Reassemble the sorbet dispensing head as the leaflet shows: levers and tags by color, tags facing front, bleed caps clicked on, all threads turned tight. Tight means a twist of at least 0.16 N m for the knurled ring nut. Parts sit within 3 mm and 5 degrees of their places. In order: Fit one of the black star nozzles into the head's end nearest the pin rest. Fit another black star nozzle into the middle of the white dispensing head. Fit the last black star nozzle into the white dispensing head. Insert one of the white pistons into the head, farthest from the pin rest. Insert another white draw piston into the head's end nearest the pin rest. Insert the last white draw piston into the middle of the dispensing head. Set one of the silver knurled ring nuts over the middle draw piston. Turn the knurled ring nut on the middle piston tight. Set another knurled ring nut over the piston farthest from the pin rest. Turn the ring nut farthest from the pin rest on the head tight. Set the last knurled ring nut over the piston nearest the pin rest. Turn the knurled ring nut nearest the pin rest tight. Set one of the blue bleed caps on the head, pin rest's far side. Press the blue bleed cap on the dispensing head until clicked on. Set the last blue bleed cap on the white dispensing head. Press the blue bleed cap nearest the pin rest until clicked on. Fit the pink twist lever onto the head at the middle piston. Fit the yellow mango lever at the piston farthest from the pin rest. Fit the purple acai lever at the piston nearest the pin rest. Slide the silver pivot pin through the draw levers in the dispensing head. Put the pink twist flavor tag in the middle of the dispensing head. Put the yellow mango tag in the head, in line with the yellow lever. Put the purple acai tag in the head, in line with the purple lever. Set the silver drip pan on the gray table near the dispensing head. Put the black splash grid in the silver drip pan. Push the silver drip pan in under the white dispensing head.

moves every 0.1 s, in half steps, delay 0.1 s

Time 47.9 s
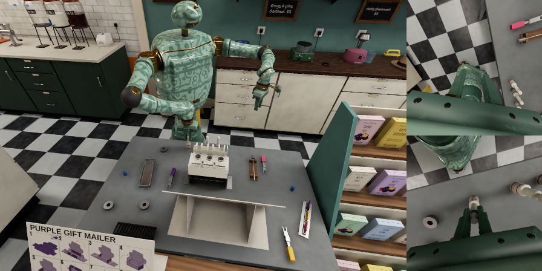C542 R481701464500600500599500485016e426611434 L585663491500600500438500421034e601606561

R499498501
R500490500500500500494
R501478496
R506456483
R507438470
R512422459
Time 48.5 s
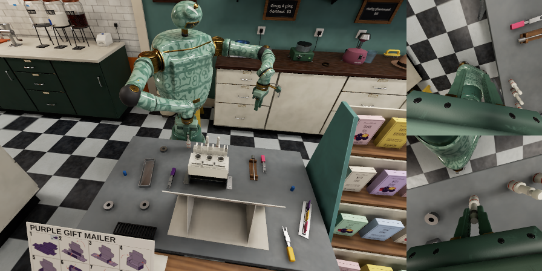C542 R482697462500600500599500485016e425608433 L585663491500600500438500421034e601606561

R514414452
R515412448
R517412449
R515412450
R514410449e493448510
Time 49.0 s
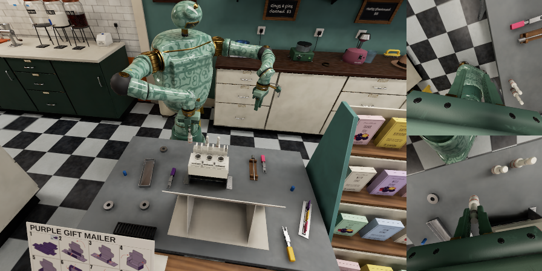C542 R485674449501600500599499485016e420594434 L585663491500600500438500421034e601606561

R515410448
R518414448
R518428442
R519444432
R525468421
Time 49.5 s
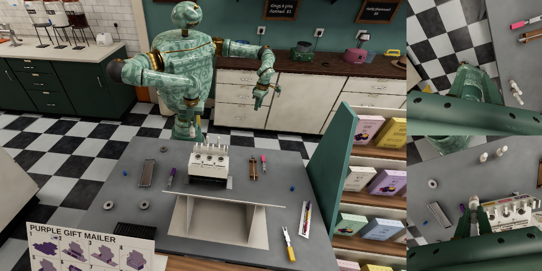C542 R490652435501600500599499485016e419583436 L585662491500600500438500421034e601607561

R529486411
R526502414
R521512428
R514524455
R507534476
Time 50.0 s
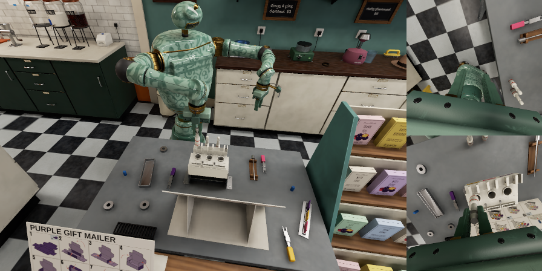C542 R496648413500600500599500485016e429582436 L585663491500600500438500421034e601607561

R503540491
R499540499
R499532501
R499522501
R500510503
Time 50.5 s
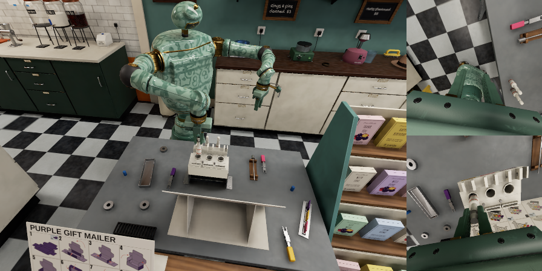C542 R497658410500600500599500485016e431587435 L585663491500600500438500421034e601607561

hold
hold
hold
R497504500
R494510500
R494520500
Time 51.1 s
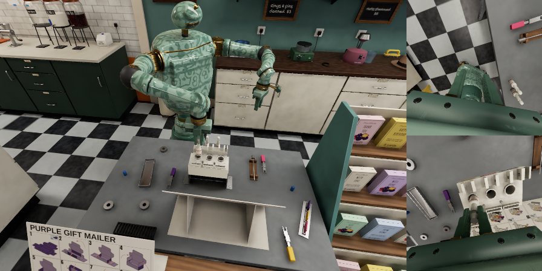C542 R497660410500600499599500485016e431588434 L585663491500600500438500421034e601607561

R494530500500498500500
R497542500
R499550501
R500548500
R500542500
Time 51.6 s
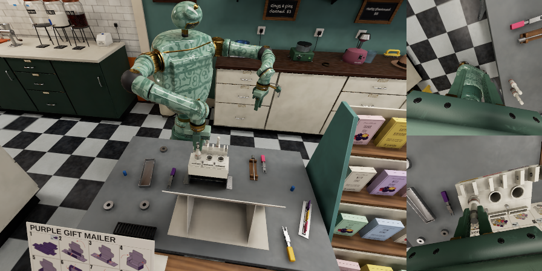C542 R496669410500600500599500486016e432593434 L585663491500600500438500421034e601607561

R499530501
R499516501
R499506501500500497500
hold
R499500501500500500500
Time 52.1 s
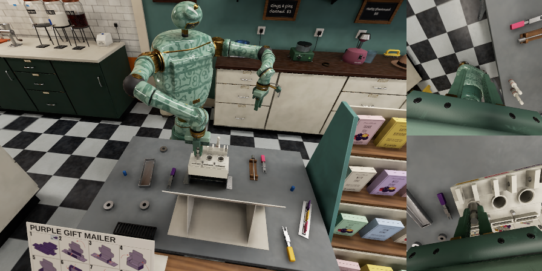C542 R496676410501600499599499486016e432597433 L585663491500600500438500421034e601607561

hold
R501500501500500500515
hold
hold
hold
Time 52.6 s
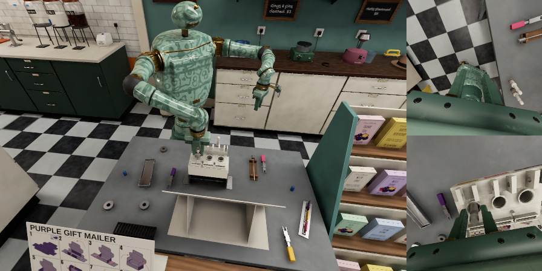C542 R496676410501600499599499486031e432597433 L585663491500600500438500421034e601607561

R499496501
R499486501
R500470500
R501452501
R503442508500502500500
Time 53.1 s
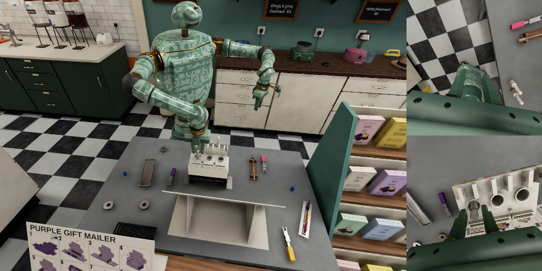C542 R496672410501600499599499486031e431596433 L585663491500600500438500421034e601607561

R513448527500508500500
R527466546501514501503
R540486568501520501500
R547502580500524500506
R549516585500524500500
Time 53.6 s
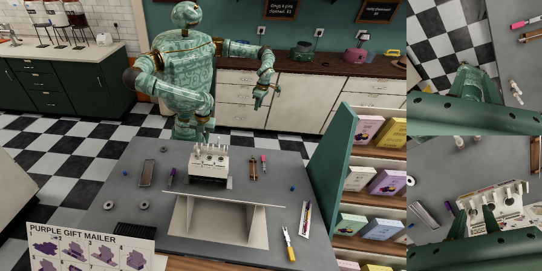C542 R503663421501600500597499474039e433590434 L585663491500600500438500421034e601607561

R547526583500524500504
R546538579500524500500
R544546575501522499503
R544552575501522499500
R543554573500522500500
